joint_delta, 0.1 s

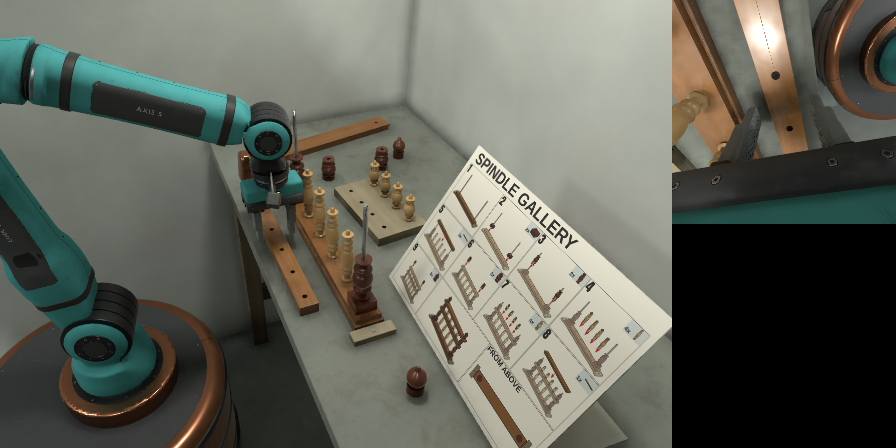R joints 2 -18 128 0 70 -103, 452 -12 46, 0 0 -100, -98 -19 0, 54. Camera 413 -864 718, 15 78 -61, 98 -19 0

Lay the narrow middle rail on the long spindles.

R500508523500468500499
